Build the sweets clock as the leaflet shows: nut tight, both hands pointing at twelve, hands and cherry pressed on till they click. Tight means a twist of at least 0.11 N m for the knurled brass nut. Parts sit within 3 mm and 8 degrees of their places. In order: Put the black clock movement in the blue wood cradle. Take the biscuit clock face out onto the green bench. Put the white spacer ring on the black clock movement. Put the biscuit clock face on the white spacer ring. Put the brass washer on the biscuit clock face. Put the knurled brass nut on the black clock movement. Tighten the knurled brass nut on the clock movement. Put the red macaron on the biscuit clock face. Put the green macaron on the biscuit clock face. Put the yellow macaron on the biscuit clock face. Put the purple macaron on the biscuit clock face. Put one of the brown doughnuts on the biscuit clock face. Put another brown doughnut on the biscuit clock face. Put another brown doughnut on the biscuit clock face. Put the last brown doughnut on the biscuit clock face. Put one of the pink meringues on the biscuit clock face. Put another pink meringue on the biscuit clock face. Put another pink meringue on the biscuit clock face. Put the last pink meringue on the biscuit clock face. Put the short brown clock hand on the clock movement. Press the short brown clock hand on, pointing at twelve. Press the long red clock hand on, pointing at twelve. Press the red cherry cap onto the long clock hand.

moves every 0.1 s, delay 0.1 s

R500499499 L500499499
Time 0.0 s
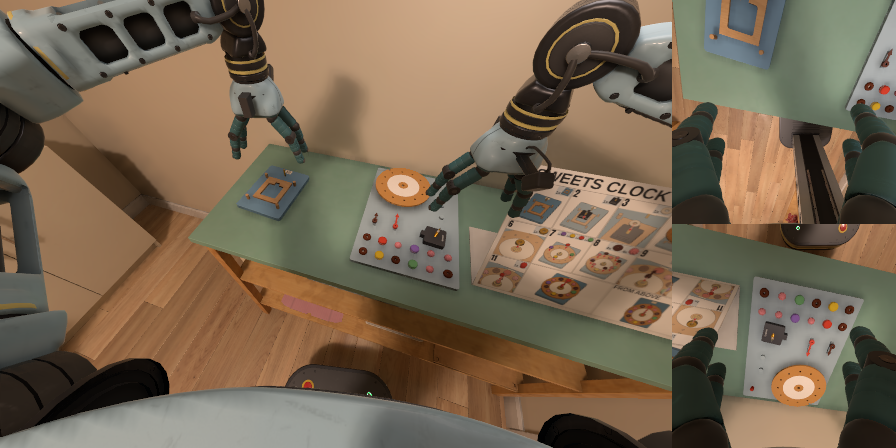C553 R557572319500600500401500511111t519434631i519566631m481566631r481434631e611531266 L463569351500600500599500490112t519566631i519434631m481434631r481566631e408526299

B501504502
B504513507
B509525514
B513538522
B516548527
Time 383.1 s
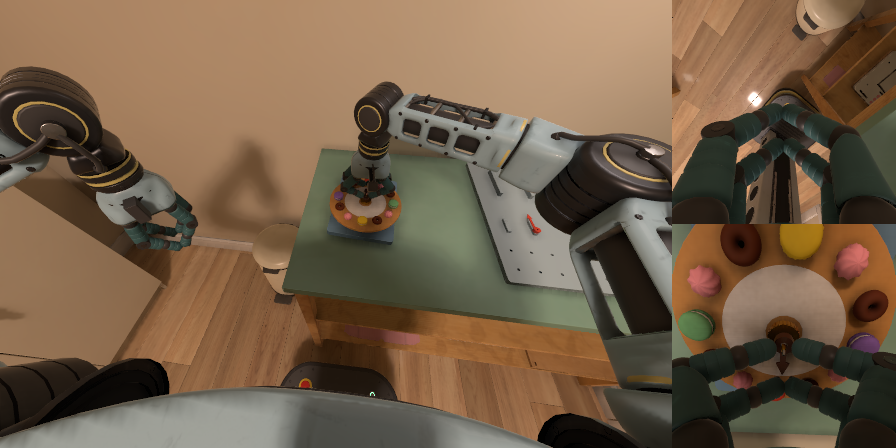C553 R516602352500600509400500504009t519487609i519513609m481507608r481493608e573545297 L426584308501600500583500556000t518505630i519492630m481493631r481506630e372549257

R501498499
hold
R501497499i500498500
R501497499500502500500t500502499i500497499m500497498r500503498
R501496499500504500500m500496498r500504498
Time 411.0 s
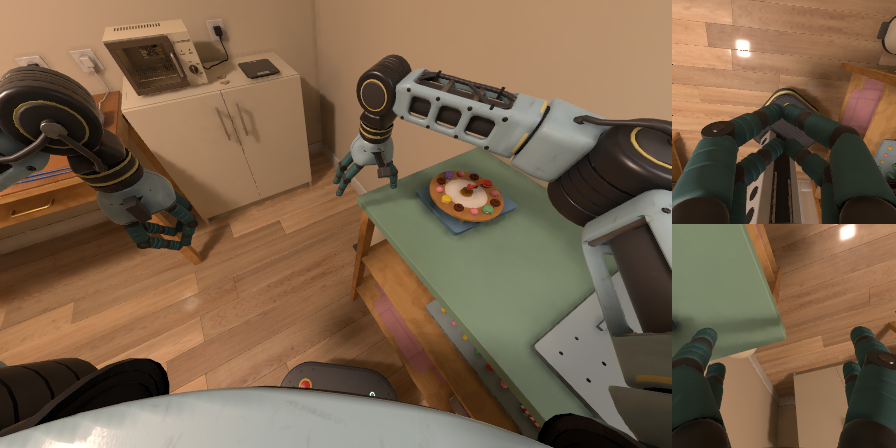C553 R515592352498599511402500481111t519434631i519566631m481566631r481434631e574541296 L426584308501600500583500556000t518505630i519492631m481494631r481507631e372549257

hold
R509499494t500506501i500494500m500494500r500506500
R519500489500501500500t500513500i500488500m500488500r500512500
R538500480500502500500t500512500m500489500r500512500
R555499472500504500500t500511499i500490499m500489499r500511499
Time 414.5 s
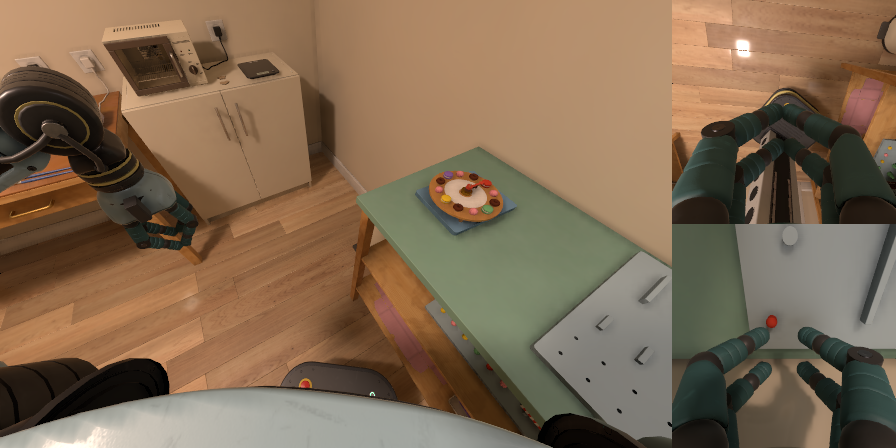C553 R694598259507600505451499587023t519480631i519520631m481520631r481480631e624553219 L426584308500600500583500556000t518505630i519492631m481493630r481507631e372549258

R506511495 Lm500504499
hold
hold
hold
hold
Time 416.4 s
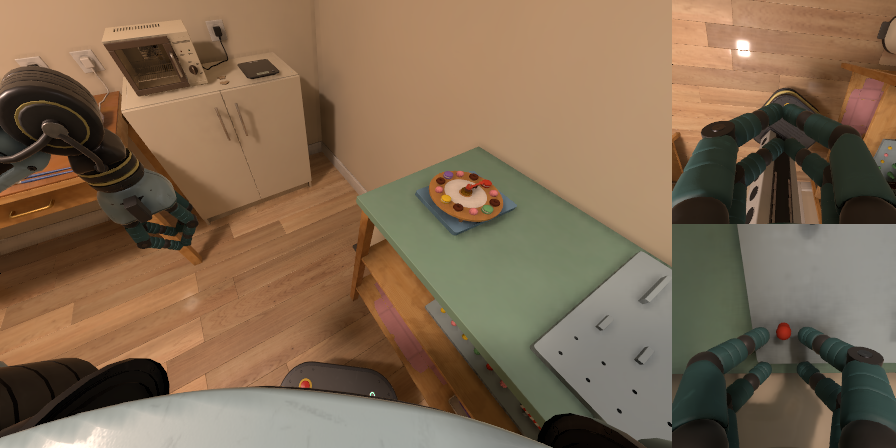C553 R695606259509599505452500587023t519480631i519520631m481520631r481480631e624553218 L426584308500600500583500556000t518505630i519492631m481494631r481507631e372549258

hold
R499500499
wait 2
Rt500505500i500495500m500494500r500506500
hold
Rt500505500i500495500m500494500r500506500
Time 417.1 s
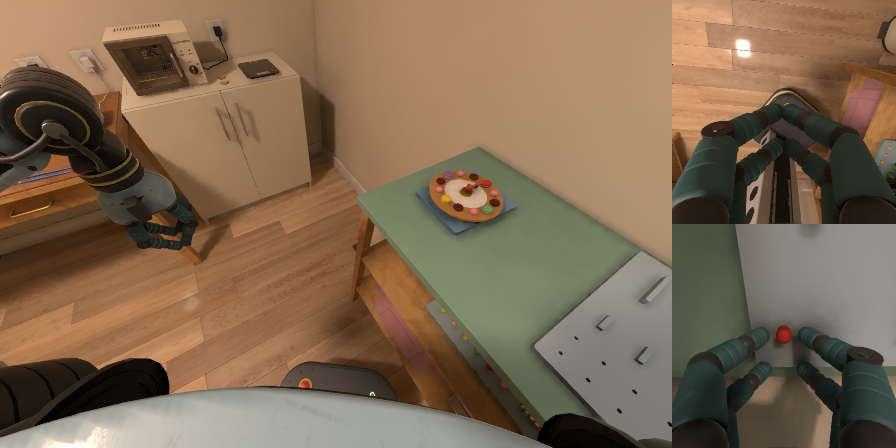C553 R695607258509599505451500587020t519482631i519518631m481518631r481482631e624553218 L426584308500600500583500556000t518505630i519492631m481494631r481507631e372549258

Rt500505500i500495500m500494500r500506500
Rt500505500i500495500m500494500r500506500
Rt500505500i500495500m500494500r500506500
Rt500499500i500500499m500494500r500506500
Rt500499500m500494500r500506500
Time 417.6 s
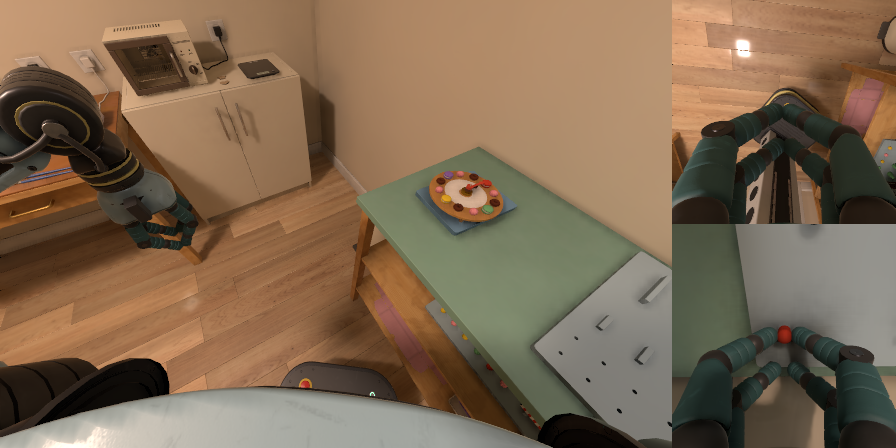C553 R695607258509599505451500587010t519488632i519514632m481509631r481491631e624553218 L426584308500600500583500556000t518505630i519492631m481494631r481507631e372549258

Rt500507497i500490496m500492496r500508496
Rt500512495i500481492m500485491r500515491
Rt500516493i500476489m500480487r500520487
Lm500503498
hold
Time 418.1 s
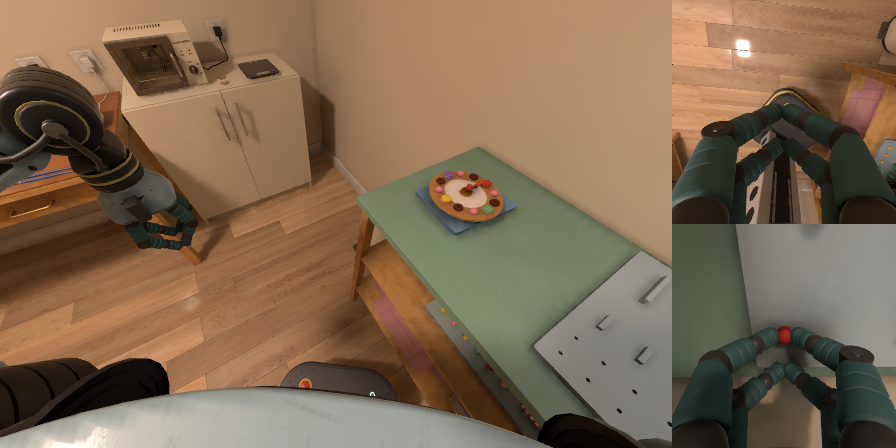C553 R695607258509599505451500587007t519489630i519512631m481505630r481495630e624553218 L426584308500600500583500556000t518505630i519492631m481493630r481507631e372549258

R500498500
R500497500
R499496500
R499491499
R499484499
R494474504
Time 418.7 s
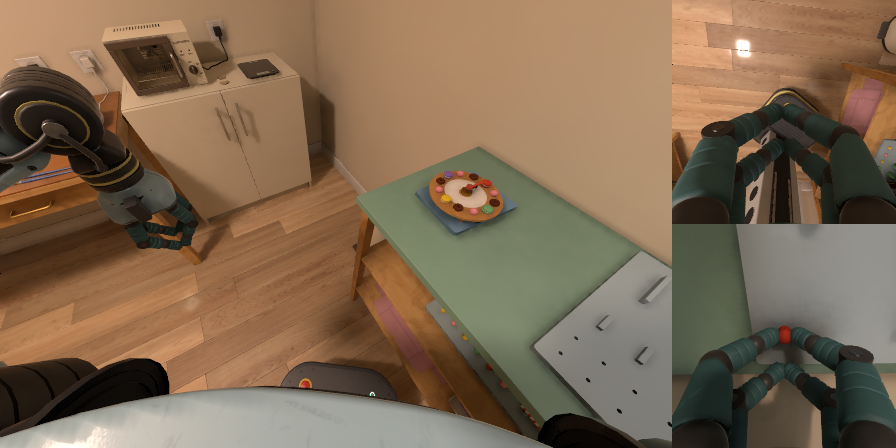C553 R695605258509599505451500587007t519489630i519512631m481505630r481495630e624553218 L426584308500600500583500556000t518505630i519492631m481493630r481507631e372549258

R484463513500501500500
R471461524500502500500
R459466535500503500500e498502494
R450477542500504500500e499504497
R445487547500505500500
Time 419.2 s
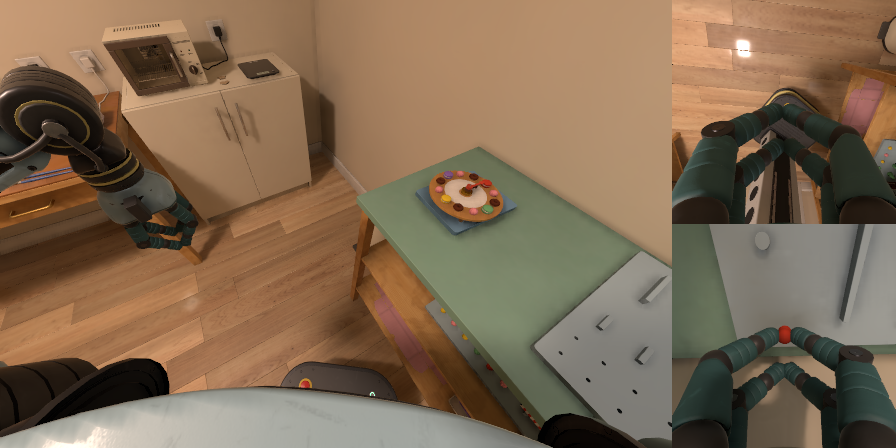C553 R686592267509599505453500588007t519489630i519512631m481505630r481495630e623552216 L426584308500600500583500556000t518505630i519492631m481493630r481507631e372549258

R443494549500505501500
R441498550500506501500
R440499551500506501500
R439500552500506501500
R439500552501506502500 Lm500504499
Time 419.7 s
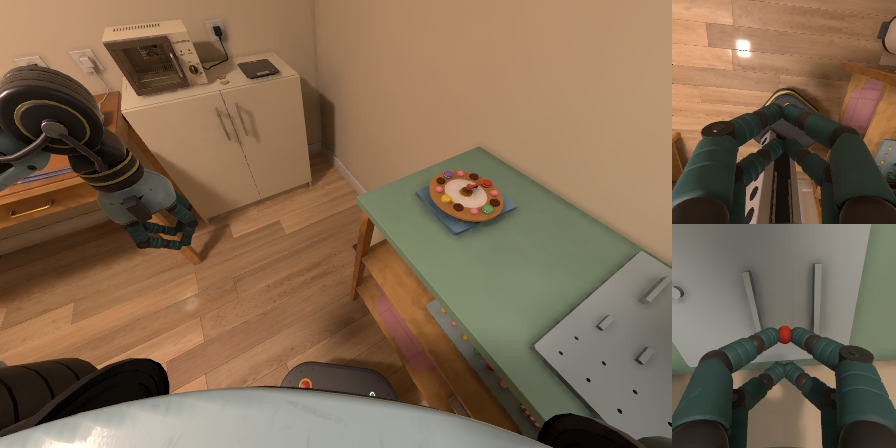C553 R661590290511599504462501592007t519489630i519512631m481505630r481495630e624552220 L426584308500600500583500556000t518505630i519492631m481493630r481507631e372549258

R439500552501506502500
R439500552501506501500
R439500552501506501500
R439500552501506501500
R439500552500506501500
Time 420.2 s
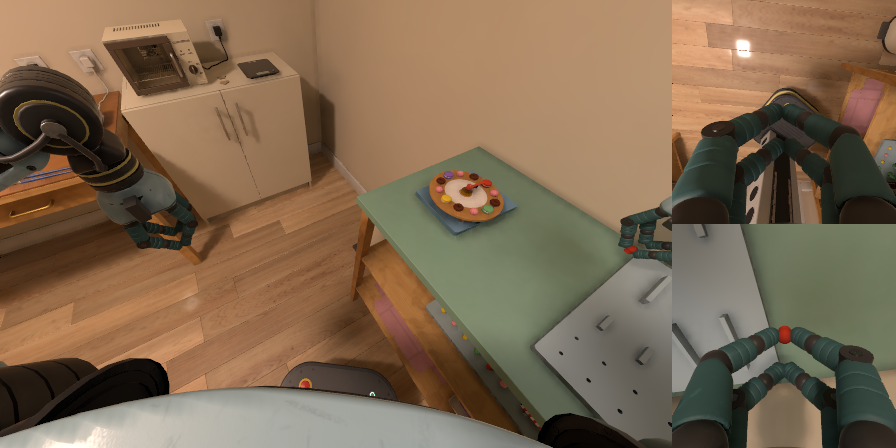C553 R636590311510599503470500595007t519489630i519512631m481505630r481495630e625549234 L426584308500600500583500556000t518505630i519492631m481493630r481507631e372549258

R439500552500506501500e491489552
R439500551500506501500
R439499551501506500500
R439499551501506500500
R440500551501505500500
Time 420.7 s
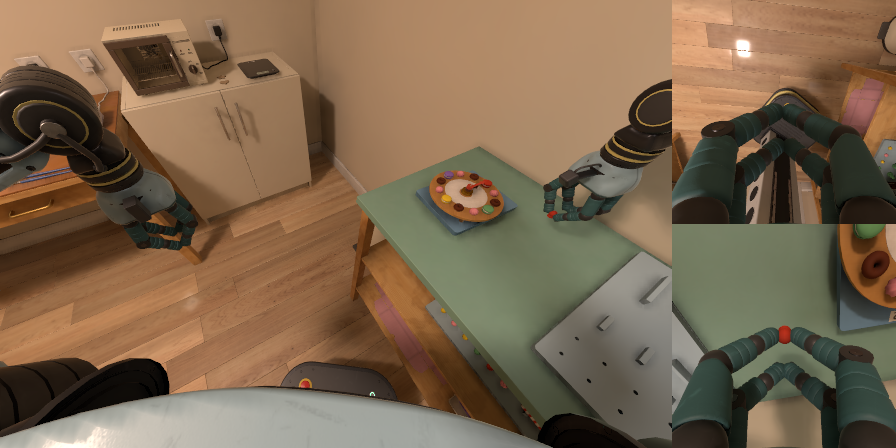C553 R614590330510599502477501597007t519489630i519512631m481505630r481495630e621546252 L426584308500600500583500556000t518505630i519492631m481493630r481507631e372549258

R440500551501505501500
R443500548501504501500e464494553
R449500543e463493547
R459500534
R471500524501501500500
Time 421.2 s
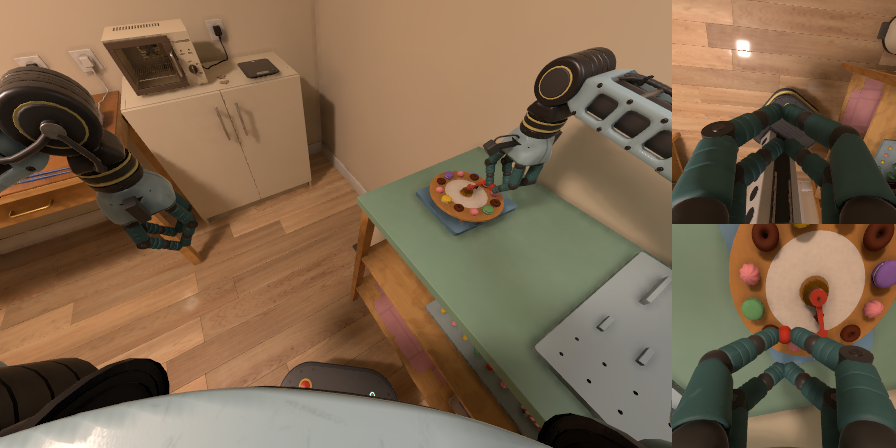C553 R590590352510600501483501599007t519489630i519512631m481505630r481495630e606543277 L426584308500600500583500556000t518505630i519492631m481493630r481507631e372549257

R482500514
R491500507
hold
R499499500501500500500
hold
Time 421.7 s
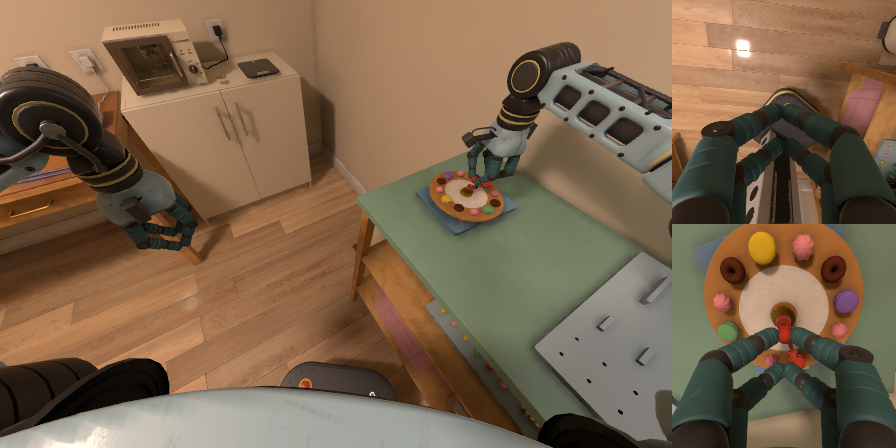C553 R585590356510599501484500599007t519489630i519512631m481505630r481495630e602543281 L426584308500600500583500556000t518505630i519492631m481493631r481507631e372549257

hold
R502503498
R502506498
R502507498
R501506499
R501504499
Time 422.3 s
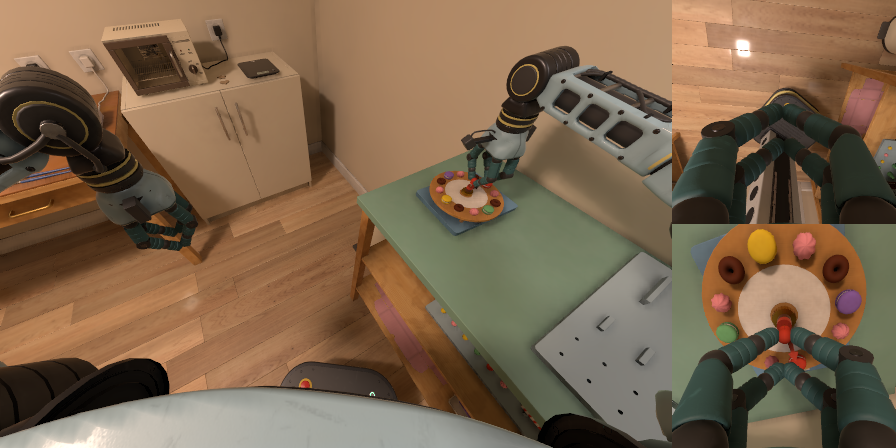C553 R586592355510599502484500599007t519489630i519512631m481505630r481495630e602544281 L426584308500600500583500556000t518505630i519492631m481493631r481507631e372549257

R500504499
R500503499
R500503499
hold
hold
